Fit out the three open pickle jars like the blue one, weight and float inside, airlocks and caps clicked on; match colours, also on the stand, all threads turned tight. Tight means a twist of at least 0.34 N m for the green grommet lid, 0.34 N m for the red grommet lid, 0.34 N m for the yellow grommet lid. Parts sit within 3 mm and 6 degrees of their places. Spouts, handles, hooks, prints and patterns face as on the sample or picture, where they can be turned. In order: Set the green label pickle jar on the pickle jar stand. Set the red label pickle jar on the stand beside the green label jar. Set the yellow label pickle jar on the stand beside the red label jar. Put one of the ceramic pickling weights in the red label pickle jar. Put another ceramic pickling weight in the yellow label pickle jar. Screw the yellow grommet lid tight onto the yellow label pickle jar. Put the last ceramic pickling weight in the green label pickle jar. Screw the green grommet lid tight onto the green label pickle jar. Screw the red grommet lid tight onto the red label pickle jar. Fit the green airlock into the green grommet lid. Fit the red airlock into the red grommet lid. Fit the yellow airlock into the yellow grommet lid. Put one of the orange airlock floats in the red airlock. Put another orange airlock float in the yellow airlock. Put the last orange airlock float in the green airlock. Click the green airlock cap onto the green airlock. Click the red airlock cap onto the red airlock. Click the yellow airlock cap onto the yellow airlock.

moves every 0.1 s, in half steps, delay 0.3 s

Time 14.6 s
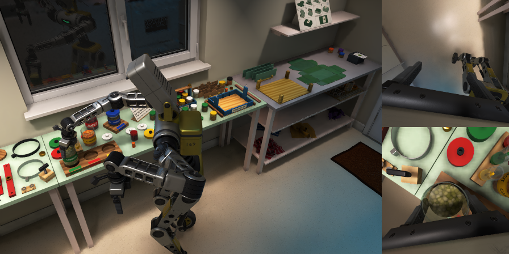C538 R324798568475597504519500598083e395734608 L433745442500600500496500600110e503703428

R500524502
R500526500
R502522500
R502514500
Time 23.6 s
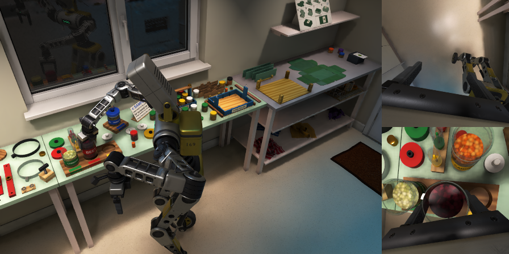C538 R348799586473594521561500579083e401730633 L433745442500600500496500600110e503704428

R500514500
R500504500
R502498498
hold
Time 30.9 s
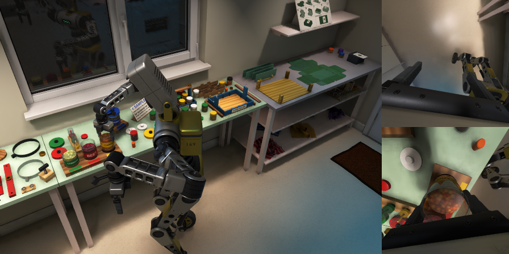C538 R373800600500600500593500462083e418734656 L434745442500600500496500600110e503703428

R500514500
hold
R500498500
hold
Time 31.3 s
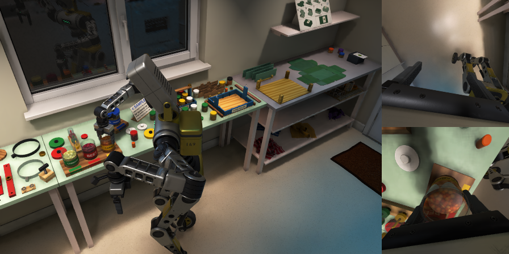C538 R373805601500600500593500462083e418736655 L433745442500600500496500600110e503703428

hold
R500500500500500500521
hold
hold
R502502500
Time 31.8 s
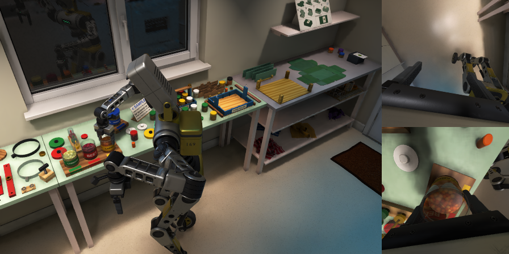C538 R373806601500600500593500462086e418737655 L434745442500600500496500600110e503703428

R502494500
R502482500
R500458500
R500434500
R502430504500504500500
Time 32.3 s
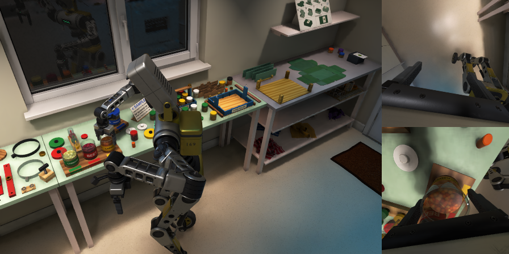C538 R373806600500600500593500462104e418737655 L434745442500600500496500600110e503703428

R507444513500508500500e509470511
R516474534500516500500
R527506563500524500500
R527534583500530500460
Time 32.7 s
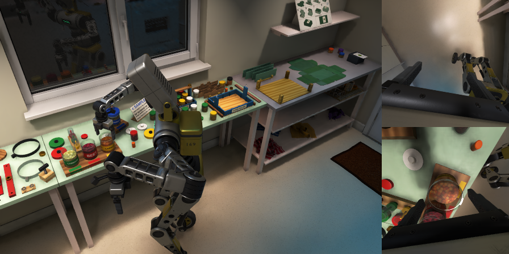C538 R373794601500600500592500461104e418732657 L434745442500600500496500600110e503703428

R512548592500534500460
R485552587500536500460
R453552577500534500484
R437552564500530500500
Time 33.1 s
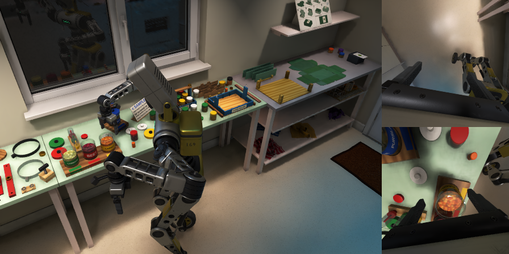C538 R377793613500600500585500447089e428731664 L434745442500600500496500600110e503704428

R434552549502526500500
R448548533502518500500
R472542515500508500500
R490532503
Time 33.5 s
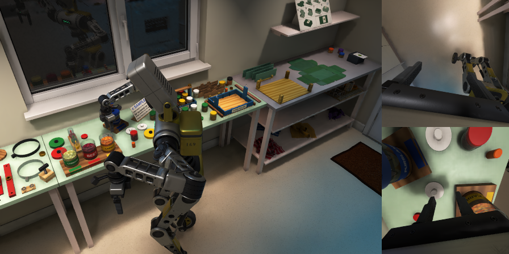C538 R370805630500600499569500427048e431735666 L434745442500600500496500600110e503704428

R498518500
hold
hold
hold
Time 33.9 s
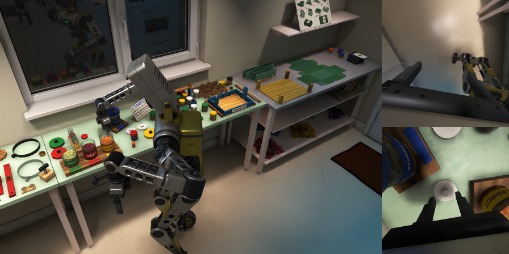C538 R363814634500600500562499422048e426738662 L434745442500600500496500600110e503704428

R498506500
R498516500
R500526498
R500530498
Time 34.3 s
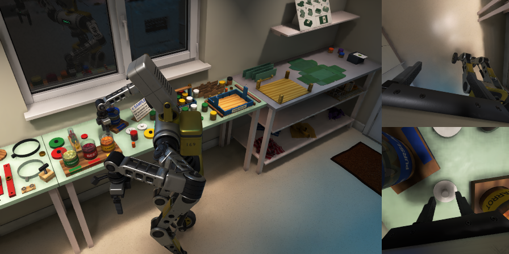C538 R363815634500600500562500422048e426739662 L434745442500600500496500600110e503704428

R500526500500502500500
R500518500
R500510500
hold
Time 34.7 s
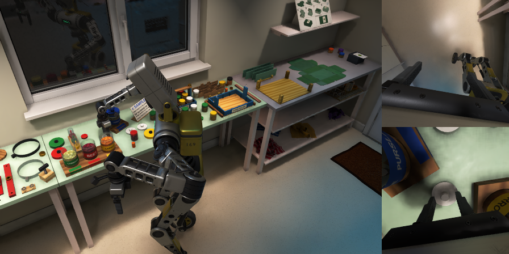C538 R362820634500600500562500422048e425740661 L434745442500600500496500600110e503704428

hold
R500500500500500500460
R500500500500500500460
R500500500500500500470
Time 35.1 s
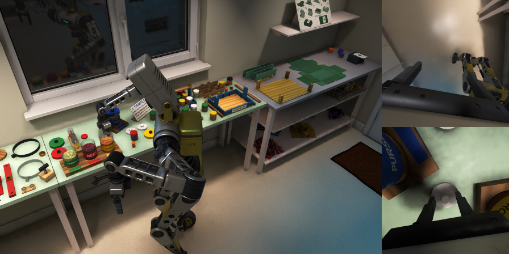C538 R362822634500600500562500421048e425741661 L434745442500600500496500600110e503704428

hold
R500498500
R500486500
R500470498
R498446496e503474506
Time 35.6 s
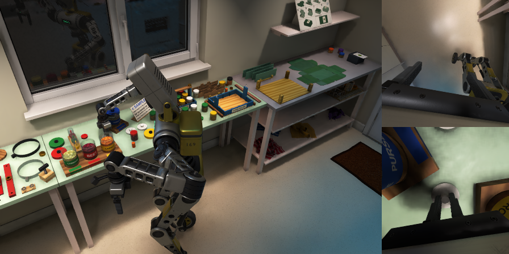C538 R362822634500600500562500421021e425741661 L434745442500600500496500600110e503704428

R499426494
R495410487
R494404477
R490404463
